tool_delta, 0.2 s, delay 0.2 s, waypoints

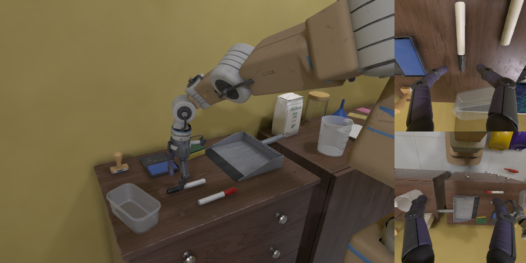R 361 160 678, 0 100 0, -88 0 -47, 126, tips 0 -74 146, 0 74 147. L -63 481 689, -12 99 1, 46 6 -89, 56, tips 0 40 146, 0 -32 147. Camera 1333, 0 42 91, 100 -1 0

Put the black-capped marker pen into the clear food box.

R500500500500500500500 L502501510501500500474t500487498i500515497
